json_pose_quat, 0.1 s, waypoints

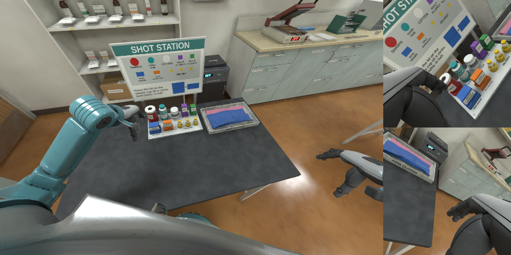R 357 -377 203, 0 0 -100, 100 -1 0, 96, tips 15 -13 123, 22 106 124, 4 106 126. L 404 305 199, 5 1 -100, -98 -19 -6, 96, tips 15 11 123, 21 -103 125, 4 -106 125. Base. Camera 125 17 609, 61 14 -78, 22 -98 0
{"right": {"position": [0.357, -0.377, 0.203], "rotation": [0.001, 0.709, 0.705, 0.000], "gripper": 0.096, "thumb": [0.015, -0.013, 0.123], "index": [0.022, 0.106, 0.124], "middle": [0.004, 0.106, 0.126]}, "left": {"position": [0.404, 0.305, 0.199], "rotation": [0.021, -0.772, 0.635, -0.018], "gripper": 0.096, "thumb": [0.015, 0.011, 0.123], "index": [0.021, -0.103, 0.125], "middle": [0.004, -0.106, 0.125]}, "base": [0.000, 0.000, 0.000]}

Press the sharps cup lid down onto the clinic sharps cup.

{"right": {"position": [0.357, -0.376, 0.204], "rotation": [0.002, 0.707, 0.707, 0.003], "thumb": [0.016, -0.013, 0.124], "index": [0.021, 0.105, 0.124]}, "left": {"position": [0.389, 0.300, 0.201], "rotation": [0.019, -0.765, 0.643, -0.017], "index": [0.021, -0.105, 0.124]}}
